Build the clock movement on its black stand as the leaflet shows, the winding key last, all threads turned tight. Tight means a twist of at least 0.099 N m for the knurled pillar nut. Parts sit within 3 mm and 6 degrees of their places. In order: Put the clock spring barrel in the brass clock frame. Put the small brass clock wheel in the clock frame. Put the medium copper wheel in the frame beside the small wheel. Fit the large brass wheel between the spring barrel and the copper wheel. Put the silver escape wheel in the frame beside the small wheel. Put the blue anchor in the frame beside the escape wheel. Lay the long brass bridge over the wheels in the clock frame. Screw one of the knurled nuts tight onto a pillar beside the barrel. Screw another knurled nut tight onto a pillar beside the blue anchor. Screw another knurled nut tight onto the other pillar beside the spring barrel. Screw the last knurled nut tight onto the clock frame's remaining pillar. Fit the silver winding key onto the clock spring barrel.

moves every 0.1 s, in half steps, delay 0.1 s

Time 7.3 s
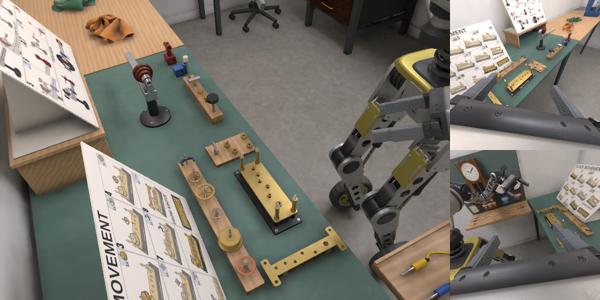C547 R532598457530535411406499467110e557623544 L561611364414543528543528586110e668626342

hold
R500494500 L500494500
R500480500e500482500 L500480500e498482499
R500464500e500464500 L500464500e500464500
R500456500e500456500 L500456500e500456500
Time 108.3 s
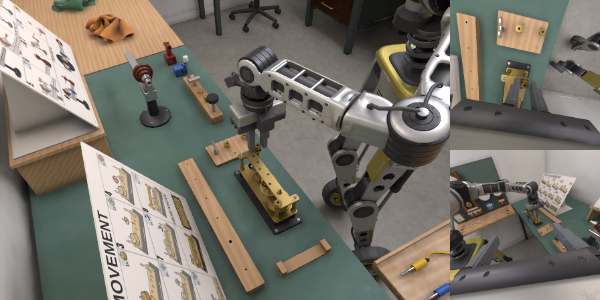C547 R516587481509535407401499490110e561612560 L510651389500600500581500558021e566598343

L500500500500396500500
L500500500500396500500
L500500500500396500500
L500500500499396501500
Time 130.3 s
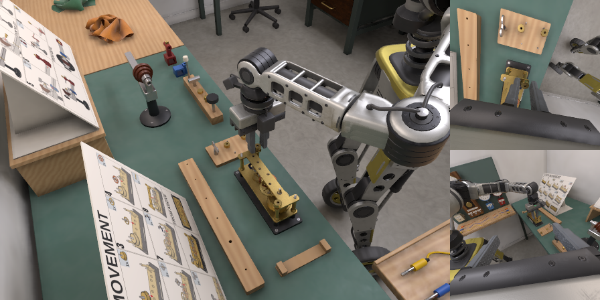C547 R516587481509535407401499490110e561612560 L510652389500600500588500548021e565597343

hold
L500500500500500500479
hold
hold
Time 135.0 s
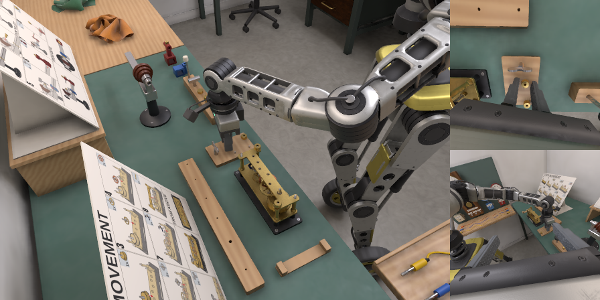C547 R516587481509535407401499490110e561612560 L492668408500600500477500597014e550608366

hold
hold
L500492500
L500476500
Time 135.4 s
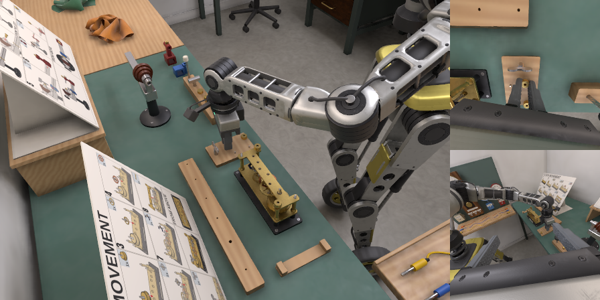C547 R516587481509535407401499490110e561612560 L492667408500600500477500597014e550607366

L499450499500484500500
L499426499500454500500
L504412496501436499500
L511406486501430499500
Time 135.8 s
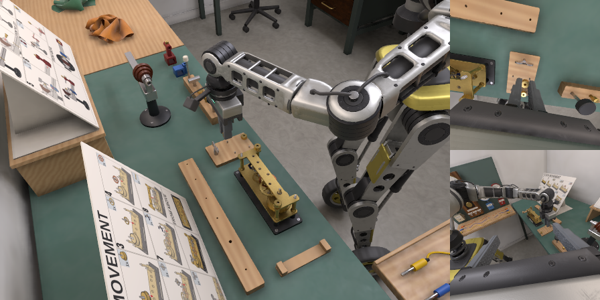C547 R516587481509535407401499490110e561612560 L492653408500600500450500587014e549603364

L526422461500430500500
L543456433499430499500
L555486414500430497500
L560498410501430499500
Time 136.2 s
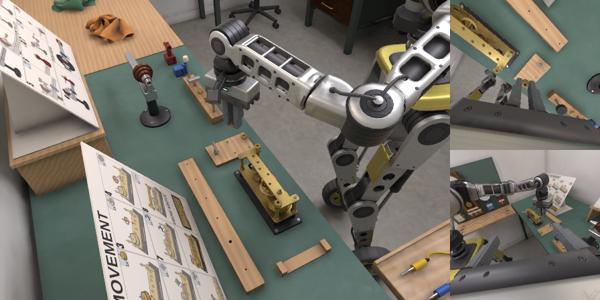C547 R516587481509535407401499490110e561612560 L500642395500600500413500550014e557600352

L560500410500430500500
L561500412499430499500
L560502410499430499500
L560502410500430500500
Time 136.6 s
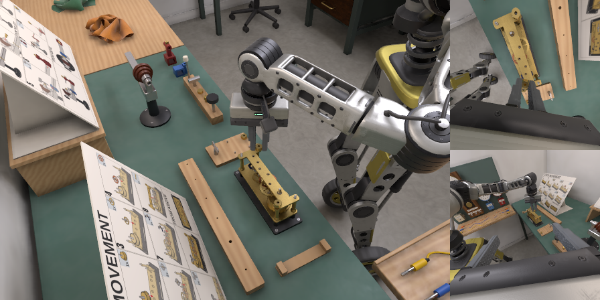C547 R516587481509535407401499490110e561612560 L513642375500600500400500499014e574598337

L557500413500428500500
L555498417500430500500
L544502432499440499500
L531510454500456497500
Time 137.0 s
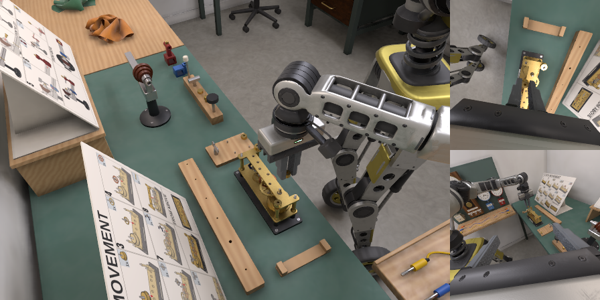C547 R516587481509535407401499490110e561612560 L525642358500600500413499450014e591591329

L517518474501474499500
L506522489500490500500
L503518497
L499510501
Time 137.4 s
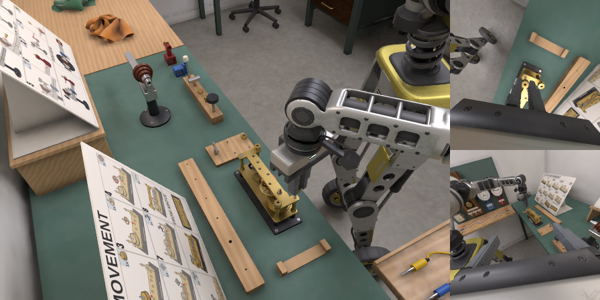C547 R516587481509535407401499490110e561612560 L527645354500600500420500440014e594589328

hold
L500500500
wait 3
L500508500
L499514501
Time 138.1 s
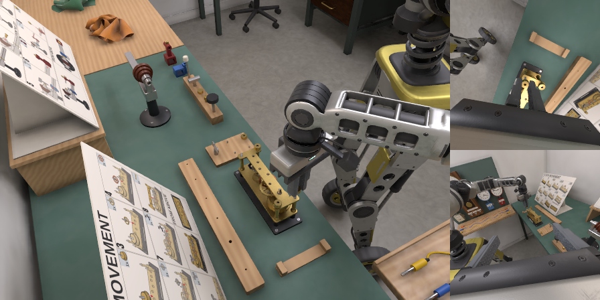C547 R516587481509535407401499490110e561612560 L527646354500600500420500440014e594590328

L499516501
L500514500
L500512500
L500510500500508500500
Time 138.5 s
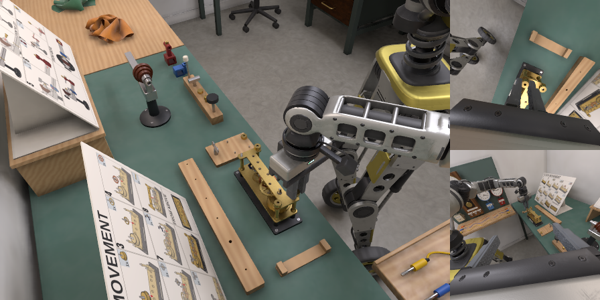C547 R516587481509535407401499490110e561612560 L527650354500600500420500440014e594591328

L500506500500546500500
L500502500500586500500
L500502500500604500500
L500502500500608500500
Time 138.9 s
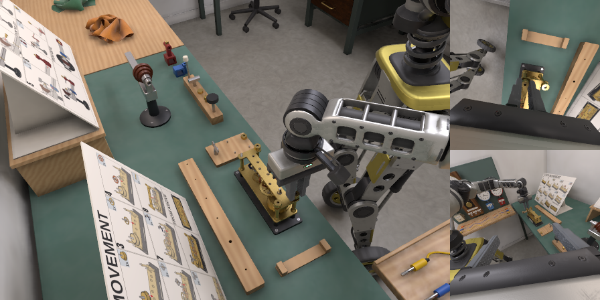C547 R516587481509535407401499490110e561612560 L527651355500600500402500480014e594591328

L499502499500610500500
L499502499500610500500
L499502499500610500500
L499502499501610499500
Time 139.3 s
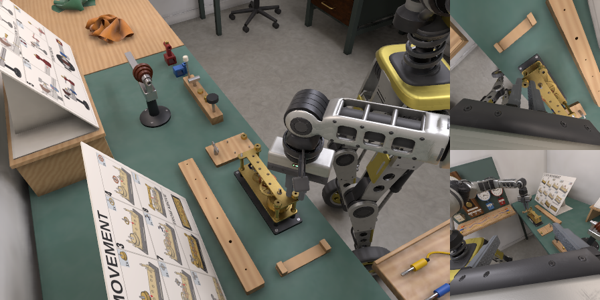C547 R517587481509535407401499490110e561612560 L527651354500600500418500558014e594590328

L499502499501608499500
L499502499500608500500
L497502500501610501500
L497502500501610501500
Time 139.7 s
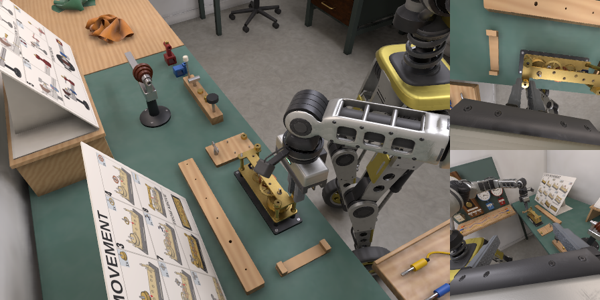C547 R516587481509535407401499490110e561612560 L527651354500600500487500599014e594590328

L497502500500608500500
L499502501500608500500
L499502501501610501500
L499502501501610501500
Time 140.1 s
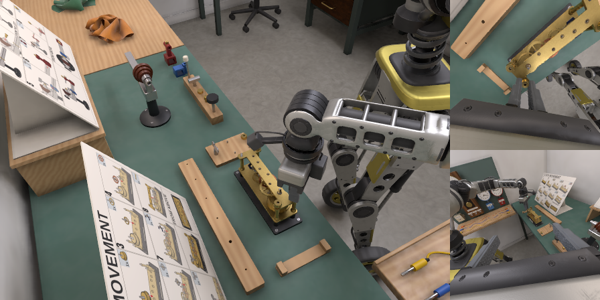C547 R516587481509535407401499490110e561612560 L527651354500600500563500578014e594590328

L499502501500610500500
L499502501500610500500
L499502501501610499500
L499502501501610499500e499492499
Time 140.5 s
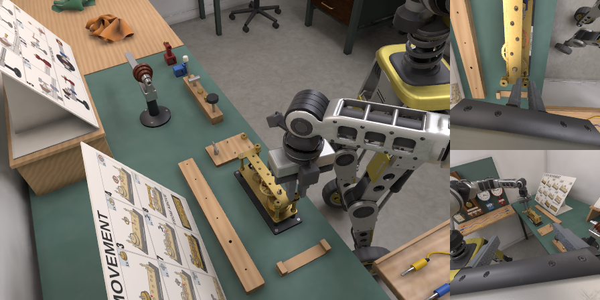C547 R516587481509535407401499490110e561612560 L527651354500600499599500516014e594590328

L499502501501608499500
L499500501500608500500
L499500501500610500500
L499502501500610500500
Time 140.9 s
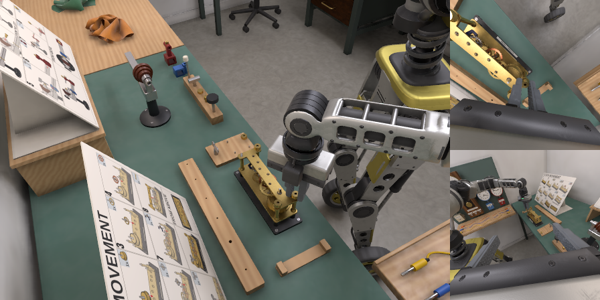C547 R516587481509535407401499490110e561612560 L527651354500600500573500431014e594589328

L500500500501610499500
L500500500501602499500
L500500500500564500500
hold
